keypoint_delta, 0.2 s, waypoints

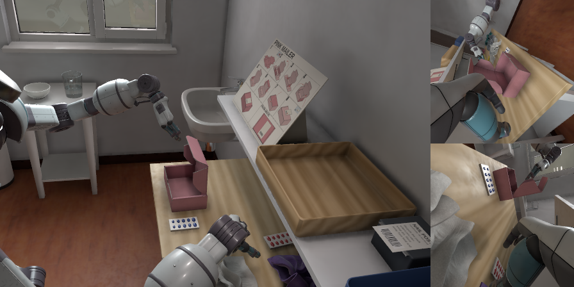R 182 890 876, 65 72 22, -32 0 95, 53, tips 21 8 153, 21 108 155, 9 54 93. L -101 829 1431, 55 82 15, -26 0 96, 10, tips 22 -37 153, 24 -79 155, 9 -55 93. Base. Camera 1746, 4 51 86, 100 -8 0

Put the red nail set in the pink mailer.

R527517548510492501505492509t500500500i500500500m500500499 L499500500503500495500499504t500500500m500501499 B500500500
